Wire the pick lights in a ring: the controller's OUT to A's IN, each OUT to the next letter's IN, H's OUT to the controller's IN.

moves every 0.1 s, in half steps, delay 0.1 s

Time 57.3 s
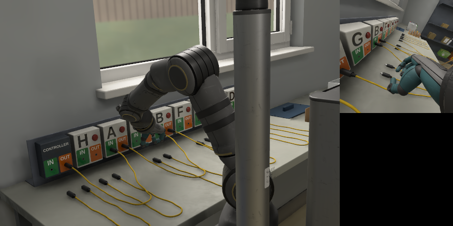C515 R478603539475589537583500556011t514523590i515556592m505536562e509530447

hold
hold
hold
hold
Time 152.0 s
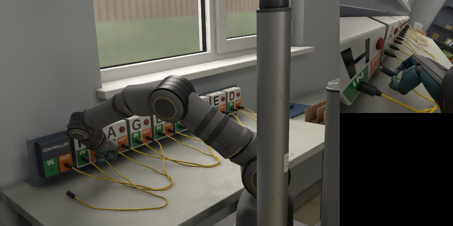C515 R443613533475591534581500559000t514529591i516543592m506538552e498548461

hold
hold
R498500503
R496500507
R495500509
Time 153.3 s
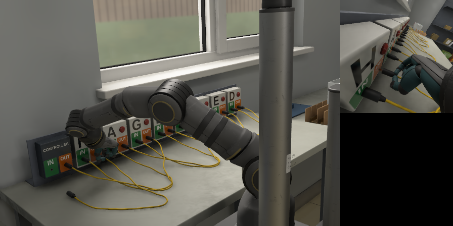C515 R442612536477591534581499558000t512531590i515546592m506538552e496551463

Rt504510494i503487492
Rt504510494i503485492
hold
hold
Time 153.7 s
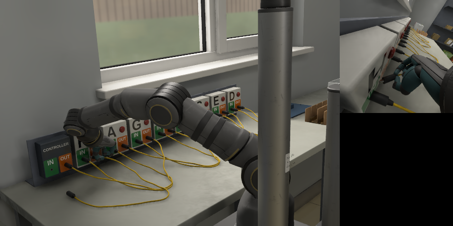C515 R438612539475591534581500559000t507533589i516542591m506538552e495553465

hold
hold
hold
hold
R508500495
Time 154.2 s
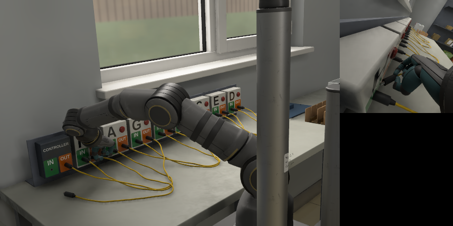C515 R438612539475591534581500559000t507532589i516542591m506538552e495553465

R514500488
R527498479
R535498469
R537498466
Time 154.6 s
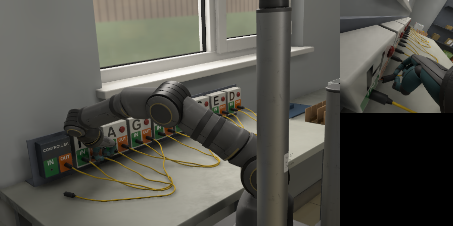C515 R440612537475591534581500559000t508532589i516542591m506538552e496551463

R535498469
R524498479
hold
hold
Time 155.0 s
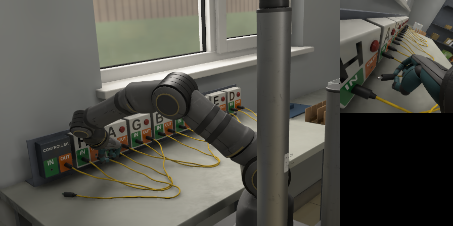C515 R445611532475591534581500559000t508531590i516542591m506538552e500545460

hold
hold
hold
R512502491498504499500
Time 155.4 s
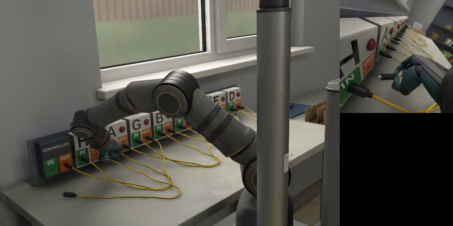C515 R446611532475591534581500559000t509531590i516542591m506538552e500545459

R524506479497510498500
R540514461495520497500
R549524450492530498500
R549538450490538497500
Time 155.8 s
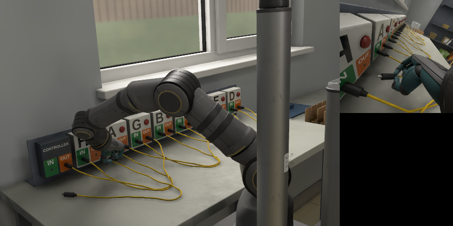C515 R449613528478592534584500554000t509531590i516542591m506538552e502543458

R541550459489540496500
R527552474490540494500
R513546487490536494500t507511495
R506530494t506506497i501496496m500499502
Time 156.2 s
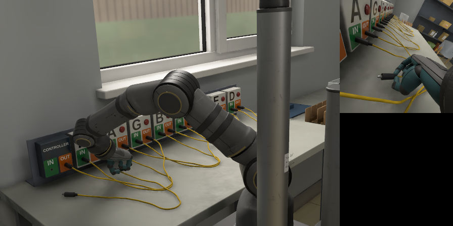C515 R455619522486593533592501538000t509531590i516542591m506538552e500545457

Rt505498500i499507499m500498506
R503506499498506499500t504491501i498514500m500499506
R502502501t504490501i498515500m500499507
Rt502491501i498511501m499500505
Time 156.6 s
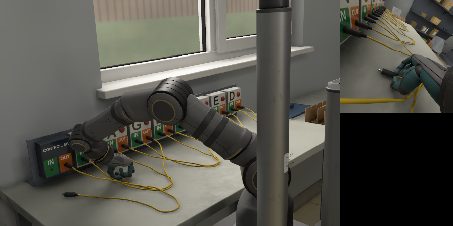C515 R456623521491595531596500528000t513529590i516548591m506536557e497549459

Rt501496500i499504500
Rt500499500m500501502
Rt500502500i500498500m500501501
R501496503t500503499i500498499
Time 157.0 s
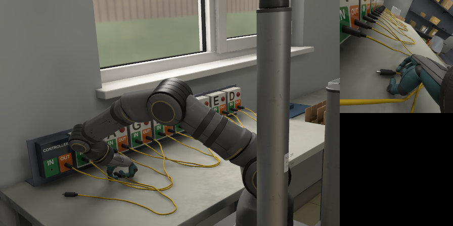C515 R456623521491595531596500528013t514521591i514558591m505536562e497549459

R501492503t500502500i500498501
R502488501499496502500t500503499i500497499
R502484501501492503500t501507498i501494498m500500497
R503482499502480504500t500499500i500500501m500500501
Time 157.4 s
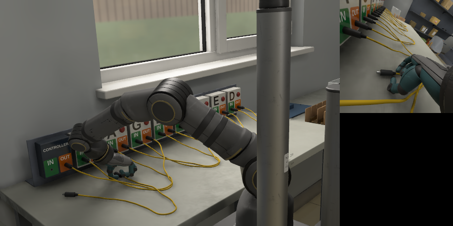C515 R456622522491595531596500528010t514523590i514556592m505537562e497549459

R504480500507466504500t500498501i500502501m500500501
R507478497509456505500
R509478496510450506500
R509478496510448506500
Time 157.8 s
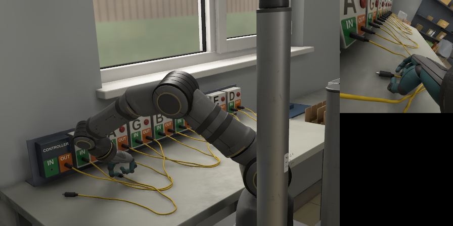C515 R456619522485594532591501541010t514524591i515556592m505537562e501544457

R511482497512448507500
R511484497509448508500
R509488496509450508500
R507492497506464506500
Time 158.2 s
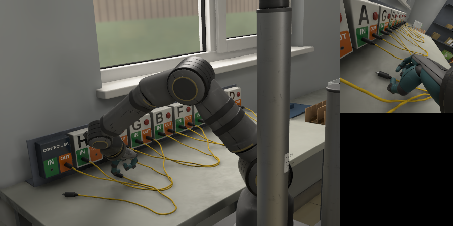C515 R457616521473591532577500564011t514523591i515556592m505537563e510536453

hold
hold
hold
hold
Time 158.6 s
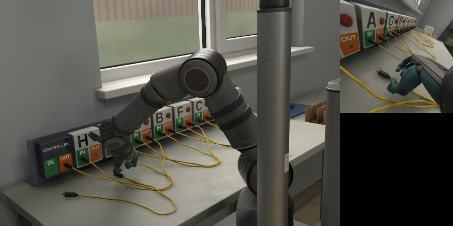C515 R457615520466589529566500575011t514523591i515556592m505537563e515533452

hold
R499510509500504500500
R496522514502508501500
R494532517502514501500
R495536516502514501500t500503500i500497500
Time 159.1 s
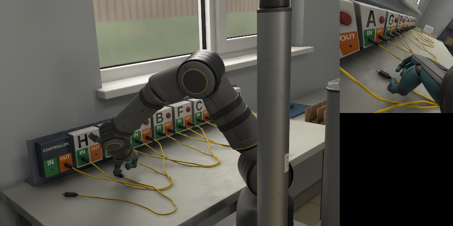C515 R457617521466589530567500574011t514523591i515556592m505537563e514533452

R496534511500512500500t500505500i500495500
R498528508
R500518504i500495500
R501510503500502500500i500495500
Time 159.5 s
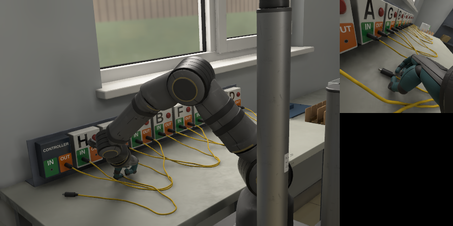C515 R456622523468589533572500570004t514527591i515551592m505537563e508537453

Ri500495500
Rt500501500i501495500
Rt500503500i501495500
Rt500504499i501495499
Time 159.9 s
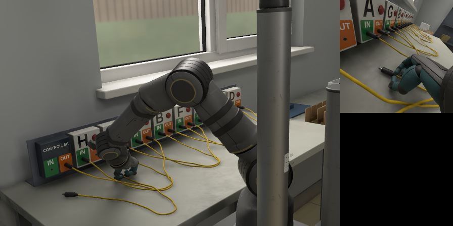C515 R456623523468589533572500569001t514528591i516547592m505537563e508538453

Rt500500499i500499499
Rt501505497i501495497m500500499
Rt501509495i501491494m500500497
Rt501507497i501493496
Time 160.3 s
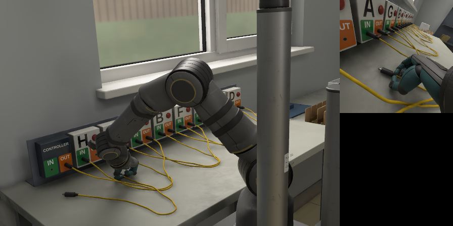C515 R456623523468589533572500569000t515529590i516545592m505537562e508538453

R499492502t501505498i500495497m500500497
R499478502500502500500m500500497
R490458505498506499500
R473440514497512498500i500495498m500500497
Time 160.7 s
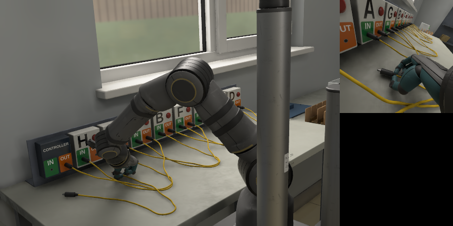C515 R456621523469589533572500569000t514530590i517544591m505537558e508537453

R452438525495514497500
R435448538496516495500
R433466546496516495500i500495497m500500498
R443482545497514498500t501507497i500494496m500500498
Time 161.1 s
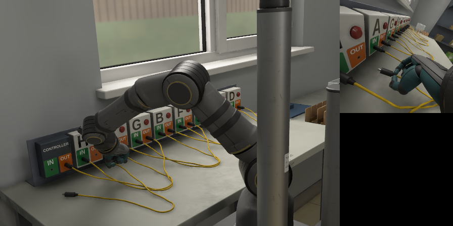C515 R449613527473590533577500564000t514530590i516544592m505537556e506539455

R460492536498510499500t501508497i501493496m500500498
R477496523t502509496i502492495m500501498
Rt502510495i502491494
Rt501506497i501494496
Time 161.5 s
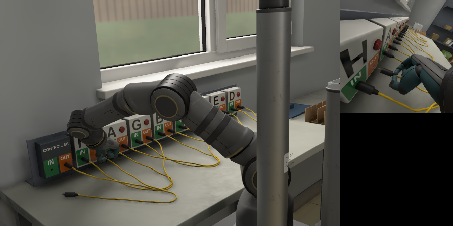C515 R443611532476591534581500559000t514530590i516544592m505538553e499547460

Rt501505498i501495498
hold
Ri501495497
R501498503
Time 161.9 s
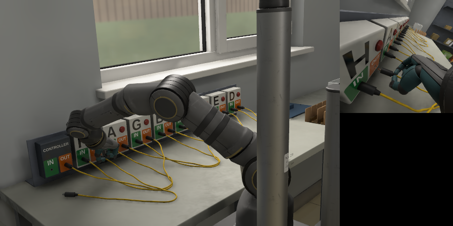C515 R443611532476591534581500559000t514530591i516544592m505538553e499547460

R501496505
R500494507
R498496508
R497496510
